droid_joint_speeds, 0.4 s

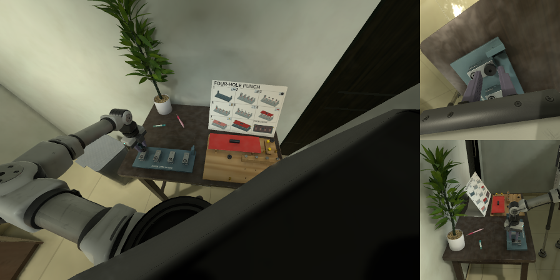R joints -51 96 112 90 84 68 103, 782 90 75, 0 0 -100, 65 -76 0, 31. Torso joints 669. Camera 235 -35 702, 53 -28 -80, -47 -88 0

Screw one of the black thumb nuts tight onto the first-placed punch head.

[0.03, 0.05, 0.06, -0.01, -0.08, -0.06, -2.05, 0.72, 0.000]
